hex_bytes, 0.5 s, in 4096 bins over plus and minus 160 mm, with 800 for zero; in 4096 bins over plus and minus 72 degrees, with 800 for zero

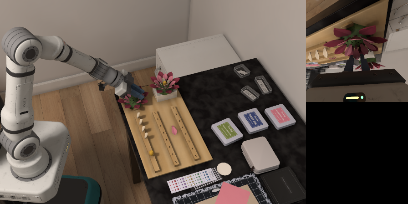R -71 1195 1056, 72 69 1, 0 -1 100, 20. Base. Camera 1258, -1 76 65, 100 2 0

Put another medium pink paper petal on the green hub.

7D08077C47FE7DE800D7A800800800
